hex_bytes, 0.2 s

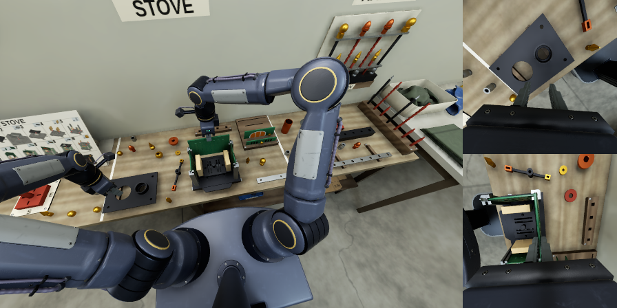R -96 518 409, -4 100 0, -20 0 98, 5. L -474 615 211, 1 100 0, 83 -1 -55, 38. Base. Camera 756, 0 85 53, 100 0 0

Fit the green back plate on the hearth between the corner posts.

7F27FF976800800800FFF800800800800800800A7B800800800
